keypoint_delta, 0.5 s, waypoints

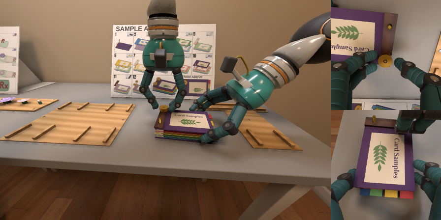R 89 162 224, -68 73 7, 3 -6 100, 86, tips 0 -53 145, 12 51 146, -12 50 146. L -5 134 264, 0 100 0, -100 0 9, 27, tips 0 22 146, 12 -22 147, -12 -22 147. Base. Head -3 30. Camera 188, 0 50 87, 100 0 0

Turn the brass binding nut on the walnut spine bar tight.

R500500500500499514499501485t500506500i500495500m500494500 L501500499521500456477500544t500500500i500500500m500500500 B500500500
